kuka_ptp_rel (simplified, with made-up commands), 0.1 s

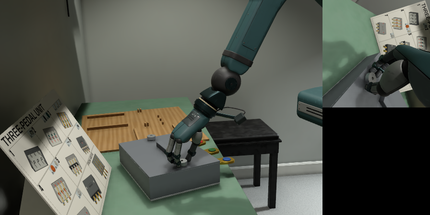R joints -84 38 114 -12 -27, 121 557 870, 28 8 -96, -26 97 0, 21, tips 15 26 124, 24 62 126, 6 62 126. Torso joints 640. Base. Camera -713 863 1261, 92 -28 -27, -30 -95 -4

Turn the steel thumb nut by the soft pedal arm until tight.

PTP_REL {A1 0.37, A2 0.08, A3 -0.41, A4 0.89, A5 3.34}
GRIP(3.3)
SET_thumb({thumb_x 1.1, thumb_y 9.6, thumb_z -6.1})
SET_index({index_x -0.1, index_y -5.4, index_z -3.0})
SET_middle({middle_x 0.0, middle_y -4.9, middle_z -3.4})
